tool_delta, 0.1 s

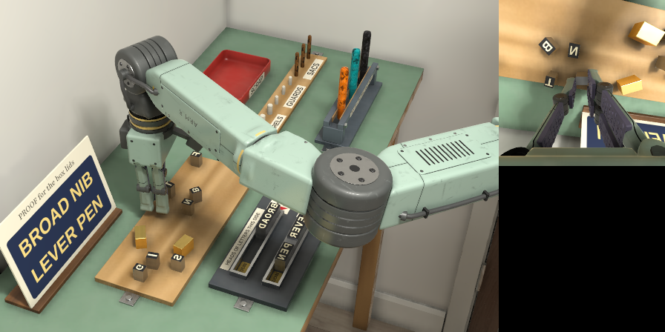R -141 841 987, 0 100 0, -21 0 -98, 16. Base. Camera 1685, 1 62 79, 100 -1 0

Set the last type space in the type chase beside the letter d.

R500500482500500500497
